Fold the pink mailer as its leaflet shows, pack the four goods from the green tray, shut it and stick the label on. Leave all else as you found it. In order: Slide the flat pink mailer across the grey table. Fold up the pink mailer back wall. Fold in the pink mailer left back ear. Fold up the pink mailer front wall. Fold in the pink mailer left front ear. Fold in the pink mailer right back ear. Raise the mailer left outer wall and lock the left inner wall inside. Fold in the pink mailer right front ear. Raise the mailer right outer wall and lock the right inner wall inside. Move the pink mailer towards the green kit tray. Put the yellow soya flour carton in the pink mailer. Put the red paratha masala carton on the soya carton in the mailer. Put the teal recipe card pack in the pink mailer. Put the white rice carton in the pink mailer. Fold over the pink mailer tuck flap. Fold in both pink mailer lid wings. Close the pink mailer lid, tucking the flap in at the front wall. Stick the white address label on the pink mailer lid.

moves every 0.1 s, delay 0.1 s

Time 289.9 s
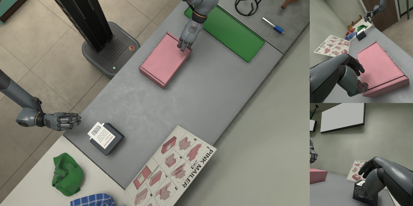C582 R406723259585551516552427457036t516521624i526573625m506573625r487540566e339655317 L533715350500600500546500589031t517477623i526430624m506429625r487460567e526637451

Re511488487
hold
R500500501
R499500501
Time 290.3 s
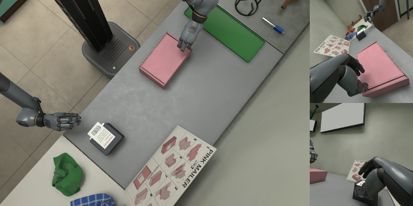C582 R406723259585551516552427457036t516521624i526573625m506573625r487540566e343650312 L533715350500600500546500589031t517477623i526430624m506429625r487460567e526637451

hold
hold
R504504498496505502500i500499500m500499500
R508507495492510504500t501501500m500499500
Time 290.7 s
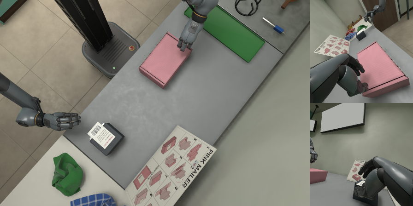C582 R406723259585551516553427457036t516521624i526573625m506573625r487540566e343650312 L533715350500600500546500589031t517477623i526430624m506429625r487460567e526637451

R510508495490512505500
R511507496490513505500i500499500
R510508496490513505500t500505499i500497499m500498499r500500499e497494500
R510508495490512505500t500502500i500498500m500498500r500500501
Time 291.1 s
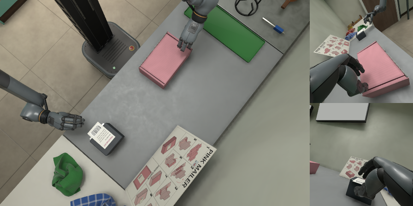C582 R409726257582557498551425458035t517521624i526573625m506573624r487540566e340647313 L533715350500600500546500589031t517477623i526430624m506429625r487460567e526637451

R511509494491511505500t500503500i500498500r500501500
R512508493493510504500t500500501i500499500r500500501
R514506491496506502500t500502500
R514504490t500506499i500496499m500497499r500500498
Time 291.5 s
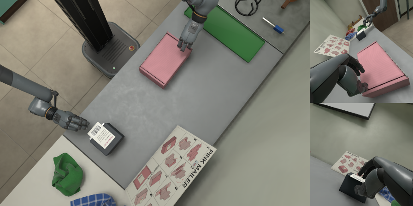C582 R414730253575561474549423459029t517524624i526570625m506571624r487541567e340648313 L533715350500600500546500589031t517477623i526430624m506429625r487460567e526637451

R513502490499500500500t500500499i500499500m500499500r500500499
R512501491t500499500m500499500r500499500
R511500491r500500501
R510500492r500500501
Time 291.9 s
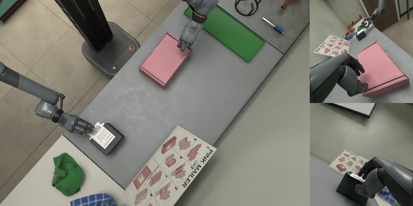C582 R419731249574561472548422460025t517527623i525568624m506569624r487540566e343652313 L533715350500600500546500589031t517477623i526430624m506429625r487460567e526637451

R506500495
hold
hold
Rt500503500i500498500m500498500
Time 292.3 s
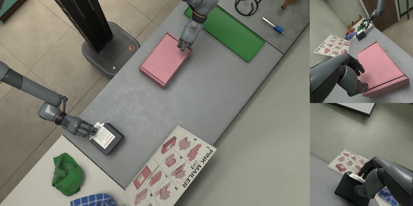C582 R422731246574561472548422460027t517525623i525568624m506569624r487540567e345653312 L533715350500600500546500589031t517477623i526430624m506429625r487460567e526637451

Rt500505500i500496500m500496500
Rm500496500
Rt500504500i500496500m500496500
Rt500504500i500496500m500496500
Rt500504500i500496500m500496500
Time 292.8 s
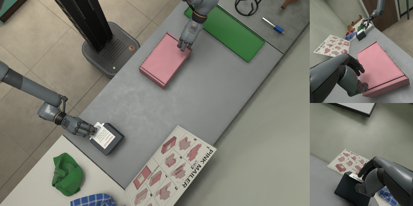C582 R422731246574561472548422460019t517530623i525565624m506565624r487540567e345653312 L533715350500600500546500589031t517477623i526430624m506429625r487460567e526637451

Rt500504500i500495500m500495500
Rt500504500i500495500m500495500
Rt500504500i500495500m500501500
Rt500504500i500495500m500501500
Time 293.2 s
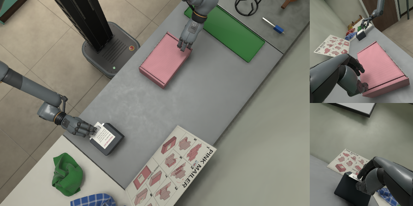C582 R422731246574561472548422460009t517534624i525559625m506561625r487540567e345653312 L533715350500600500546500589031t517477623i526430624m506429625r487460567e526637451

Rt500504500i500495500
Rt500505500i500495500
Rt500505500i500499500
Rt500503499i500498499m500498499
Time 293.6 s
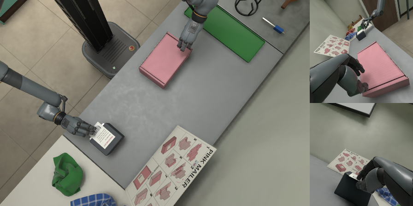C582 R422731246574561472548422460006t517536624i524555625m506562625r487540567e345653312 L533715350500600500546500589031t517477623i526430624m506429625r487460567e526637451

Rt501507497i500496498m500496499r500500498
Rt501510496i499493497m500495498r500500497
Rt501511496
Rr500500497
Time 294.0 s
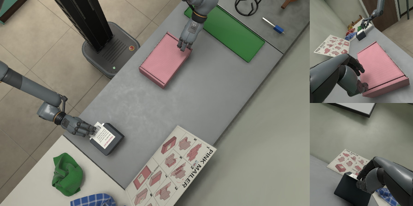C582 R422731246575560472548422460003t517538623i524555625m506560624r487540565e345653312 L533715350500600500546500589031t517477623i526430624m506429625r487460567e526637451

Rt501509497r500500497
hold
Ri499493498r500500497
R499502501500500500500t501510496i499492497m500495498
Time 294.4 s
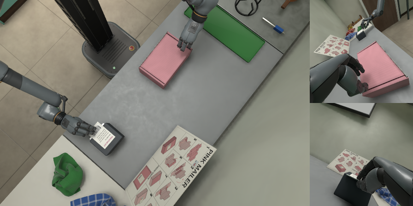C582 R422731246575560472548422460002t517539623i524554625m506560624r487540562e345653312 L533715350500600500546500589031t517477623i526430624m506429625r487460567e526637451

R491501507497500497500t501513496i499491497m500494498r500500497
R483501513495500494500t502513495r500501497
R477500518496500494500m500495498
R476495519497500496500t502513495i499490496m500494497 L498498501
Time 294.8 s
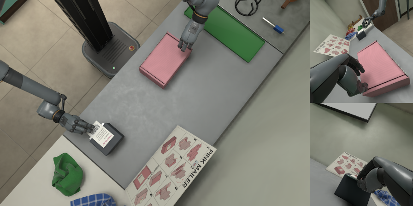C582 R419731249578554469543417464000t516541622i524555625m506558624r487541558e344654314 L534716350500600500546500589031t517477623i526430624m506429625r487460567e526637451

R477493517498500498500m500495498r500501499 L498499500
R480492515t502508497i499492497m500497499e490484500
R485489513t502507498i499493497m500498499r500501499 L501501500e501495498
R487485511t502508497i499492497m500497498 Le501495498
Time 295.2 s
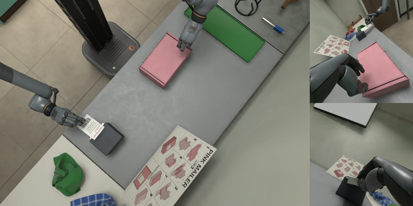C582 R409727257579551467541415466000t516543622i524554625m506557623r487542557e338650315 L533715350500600500546500589031t517477623i526430624m506429625r487460567e526637451

R486483512t501507498i499493497m500498499
R487480512t501506498
R496473509
R508467508
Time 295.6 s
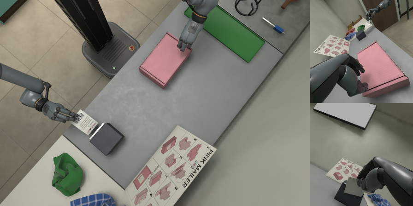C582 R404719262579552467541415466000t516543622i524554625m506558623r486542556e335640316 L533715350500600500546500589031t517477623i526430624m506429625r487460567e526636450

R521472512 L501500500
R531482518
R539491522500499499500
R542496525
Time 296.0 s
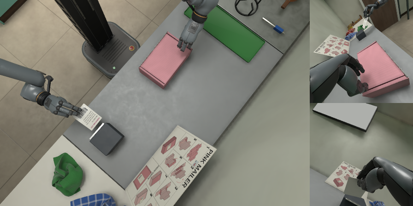C582 R413709266579552467541415466000t516543622i524554625m506558623r486542556e334628315 L533715350500600500546500589031t517477623i526430624m506429625r487460567e526636451

R544498527500499500500
R545499527
R546498527500499500500t502507498m500497499
R545498527t502508497i499492497m500496498
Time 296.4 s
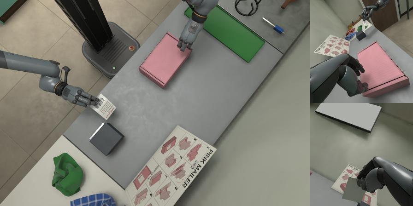C582 R434709279580551468541415467000t516543622i524554625m506558623r486542556e336633314 L533715350500600500546500589031t517477623i526430624m506429625r487460567e526636451

R544498526500499500500t502510496e511520495
R544499527t502511496i499491497m500495498
R545499527500499500500
R544498527
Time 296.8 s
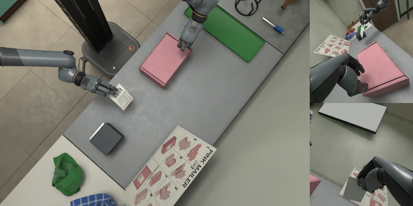C582 R454708290580551469541415467000t516543622i524554625m506557623r486542556e340643312 L533715350500600500546500589031t517477623i526430624m506429625r487460567e526636451

R543498528
R542499530500499500500
R539499533 L500500500
R536499536e525526501
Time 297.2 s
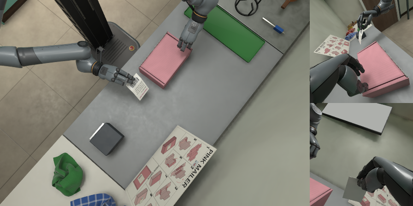C582 R471708301580551469541415467000t516543622i524554625m506557623r486542556e348656312 L533715350500600500546500589031t517477623i526430624m506429625r487460567e526636451

R535499538t502508497i499492497m500497499
R534499539t502510496i499491496m500496498
R533499540t502508497i499492497m500497498
R532499540t501507498i499493497m500498499
